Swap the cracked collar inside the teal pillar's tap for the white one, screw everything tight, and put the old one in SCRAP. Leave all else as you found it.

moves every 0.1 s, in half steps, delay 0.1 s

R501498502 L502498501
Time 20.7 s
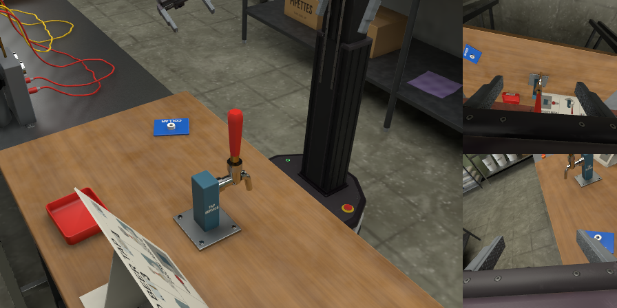C538 R474642582553547429415527454110e468606700 L559612507473594479564501423110e649541541

B502503501
B506509504
R502500499 L502500499 B512518508
B519528512
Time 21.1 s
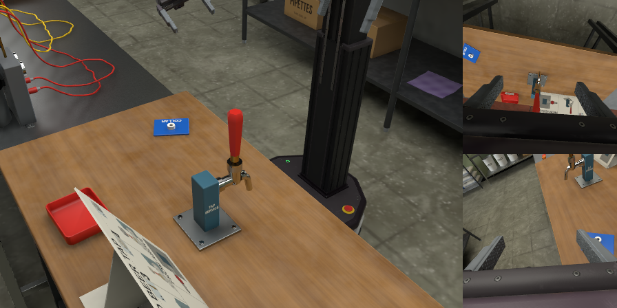C538 R474642579554546430416527454110e468606697 L560611505473594479564501423110e650541539

B524537515
B528543518
B531548520
B533552521
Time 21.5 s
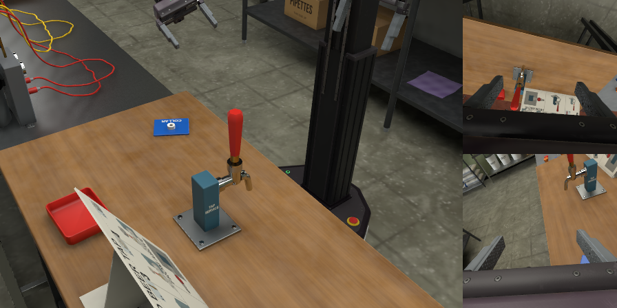C538 R478642553557547433418527449110e466606674 L567612483474594478568501427110e654541524

R504498505 L504498505 B534554522
B534553523
B534552522
B532550521
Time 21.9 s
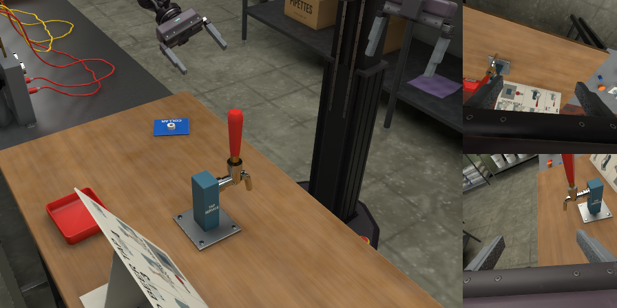C538 R485642518562547437422527444110e465606639 L579612455476594476573501432110e663541502

B530546519
B526539517
B521532514
B515524510
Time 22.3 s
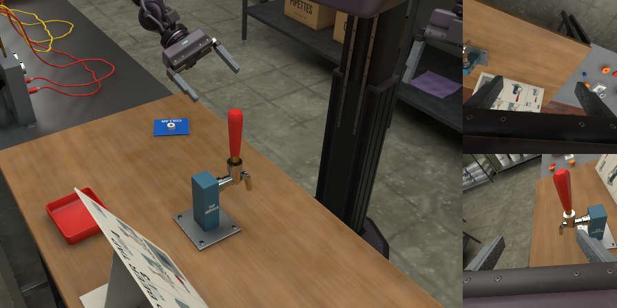C538 R493642489565547441425527440110e465606608 L590613431477594475577502436110e672541483

B510515506
hold
hold
hold
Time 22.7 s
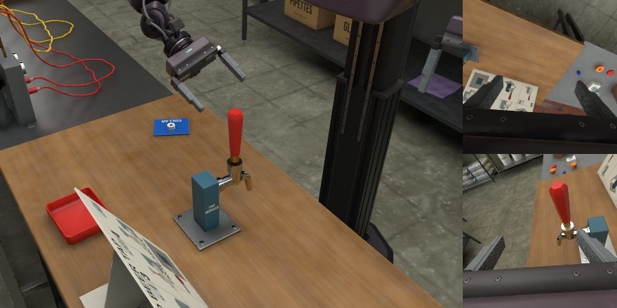C538 R495642482566547442426527438110e466606597 L593612425478594475578502437110e675541477

hold
hold
hold
hold
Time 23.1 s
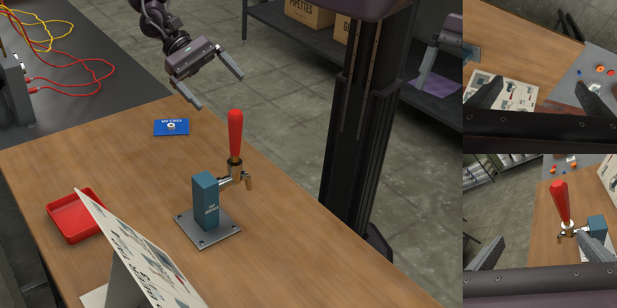C538 R495642483566547441426527438110e466606597 L593612426478594475578501437110e675541477

hold
hold
hold
hold
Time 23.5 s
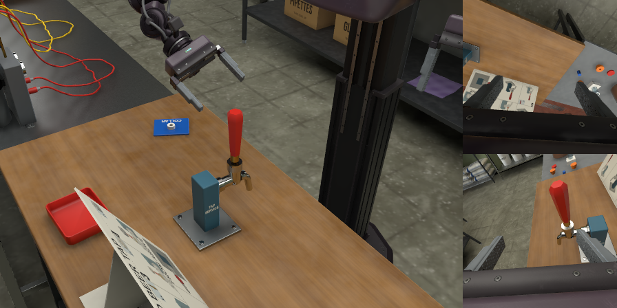C538 R495642483566547441426527438110e466606597 L593612426478594475578501437110e675541477

R501506502e499508496 L501506502e498508494
R502520501e499522496 L501520502e498522494
R502534501e499536496 L501534502e498536494
R501544502e501542496 L502544501e498542494
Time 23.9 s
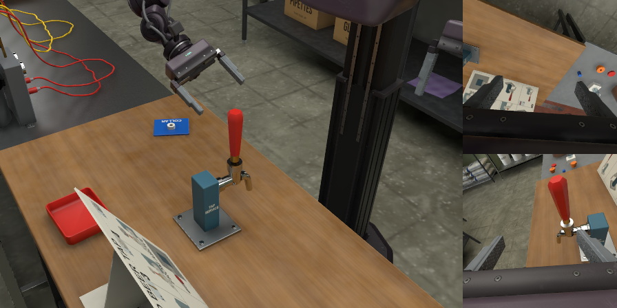C538 R495645483566547442426527438110e466608597 L593616426478594475578501437110e675543477

R501548502e501542496 L502550501e498540494
R501544502e501540498 L501544504e498538494
R501538502e499538498 L501536504e499538496
R501536502e499538498 L501534504e499538496
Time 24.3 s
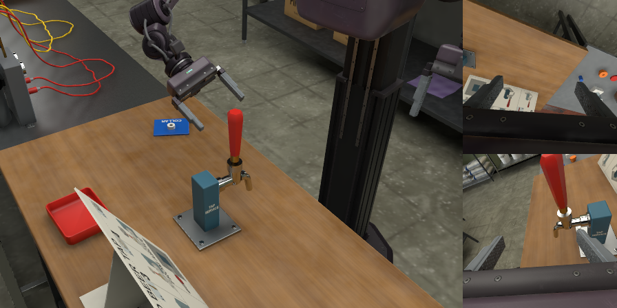C538 R495656482566547441426527438110e466617597 L593626426478594475578501437110e675552476

R501536504e499540498 L501536502e498538494
R501536504e499540498 L501536502e498540494
R501536502e499540496 L501536502e499540496
R501536502e499540496 L501538504e499540496
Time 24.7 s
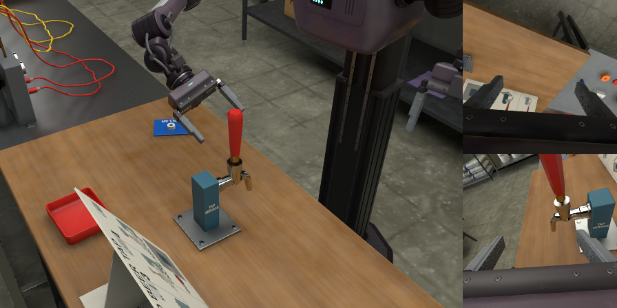C538 R495664483566547441426527438110e466626597 L593634426478594475578501437110e675561476

R501536502e499538496 L501536504e499540496
R501532502e499538498 L501532502e499540496
R501522502e498534499 L501522502e499536496
hold
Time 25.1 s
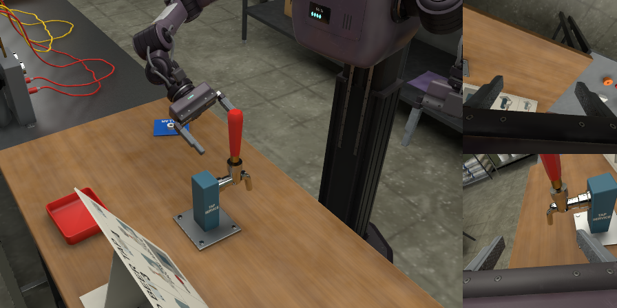C538 R495672482566547441426527438110e466635597 L593642426478594475578501437110e675569476

hold
hold
hold
R501502502
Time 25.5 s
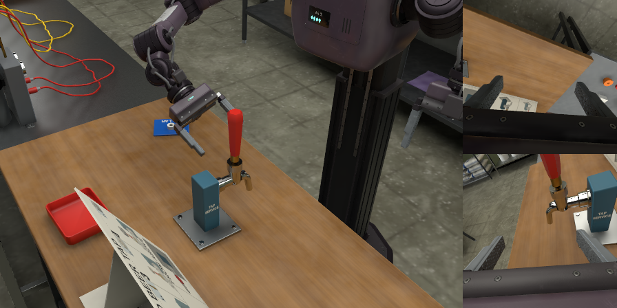C538 R495672483566547441426527438110e466637597 L593643426478594475578501437110e675572477

L497500503501502502460
L476500505506512507460
L450502508512524513460
L423504513516536520500
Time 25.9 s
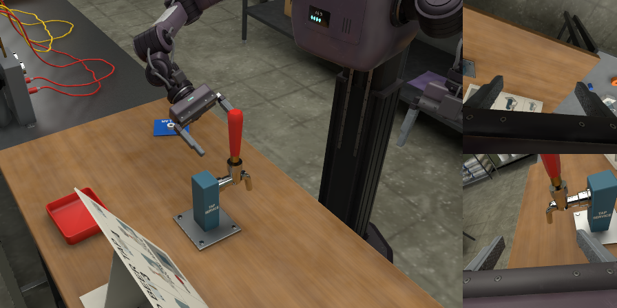C538 R495673483566547441426527438110e466637597 L589643427473594479573506432110e675573475

L405502518516546527500
L395494525514554529466
L395490531512556528500
L410488533508550521500
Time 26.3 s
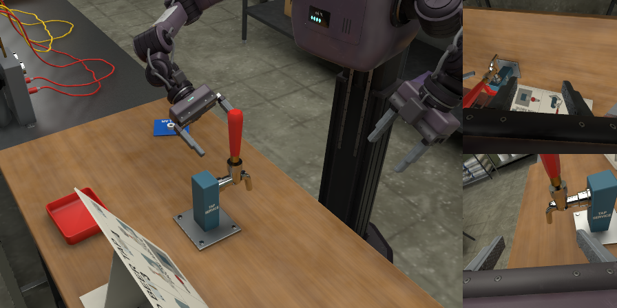C538 R495673482566547441426527438110e466637597 L567643431452588505541527413062e671581461

L428488531504542515500
L435488528502538516500e430616426
L433486535500542515500e411598433
L427482543496550514500e400560439
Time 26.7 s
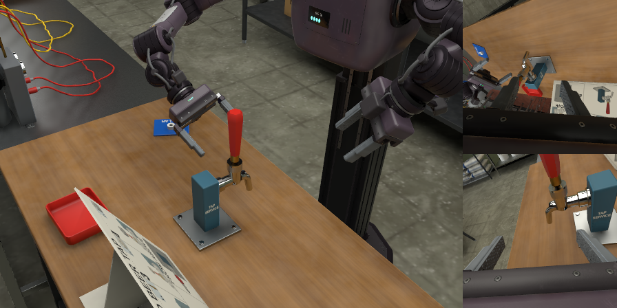C538 R495673482566547441426527438110e466637597 L550640437446580525506533406062e658603444

L422480549496554514500e398522445
L423478553493556512500e400490453
L424476556489558511500e397464458
L427474558484560509500e391444468
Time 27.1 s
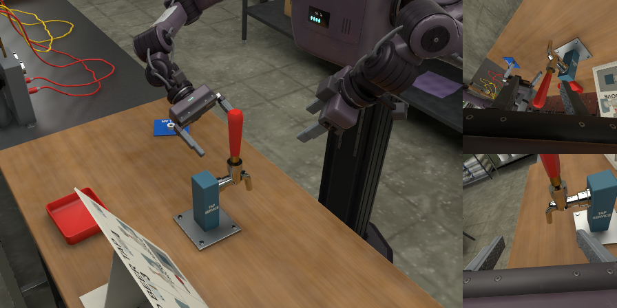C538 R495673482566547441426527438110e466637597 L533636447453577544463527411062e636609432

L431476557477564508500e386426478
Re499502496 L434476554472568506500e380406494
L436474545465570501500e373382515
L443470533458568499500e373364544
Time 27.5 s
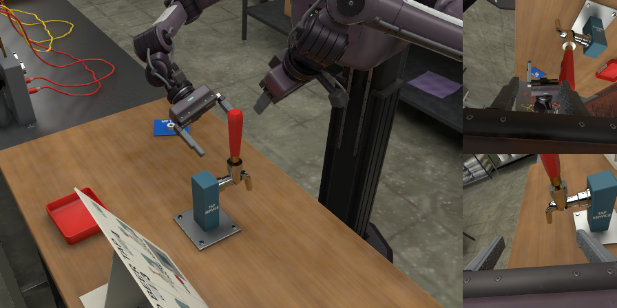C538 R495673483566547442426527438110e466636597 L517631459474584548422511438062e611593427

L450462516453560496500e391354570
L462460498451552495500e409366592
L471452485451544495500e426378608
L477450477453536494500e441396616
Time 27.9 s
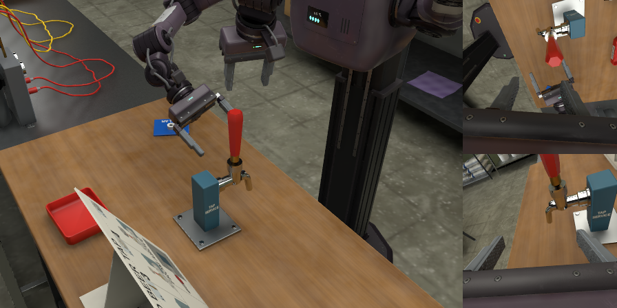C538 R495673483566547441426527438110e466637597 L506623461494597523403500477062e588562441

L483476478465526495500e458434588
L492512486480514495500e475476544
L499522490489506499500e486496516
Le495500504
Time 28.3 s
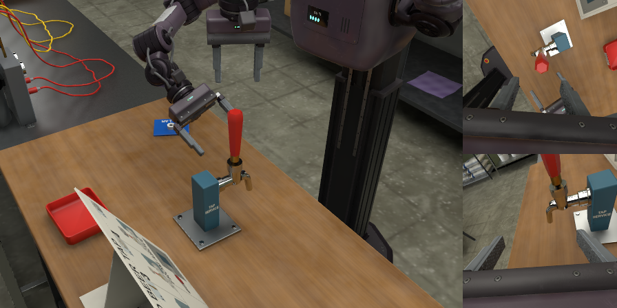C538 R495673483566547441426527438110e466637597 L503620457501600501400501494062e579547459

hold
hold
hold
hold
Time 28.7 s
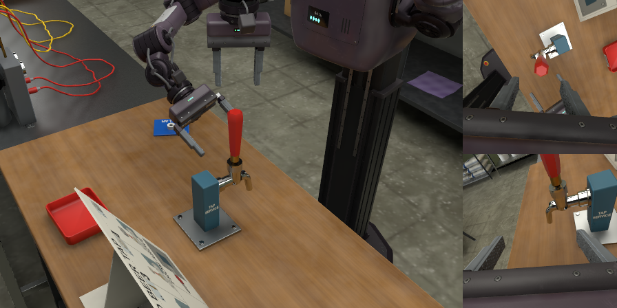C538 R495673483566547441426527438110e466637597 L503621457500600500400500494062e579547460

hold
L506500500
hold
hold
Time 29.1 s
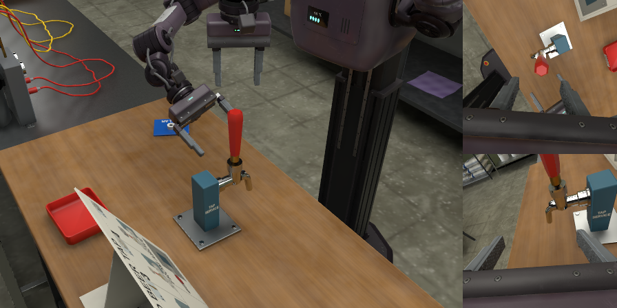C538 R495673483566547441426527438110e466637597 L503621457500600500400500494062e580547459

hold
L502520501500500500486e494504500
L500542500e491510496
L499556498500498500500e488518487
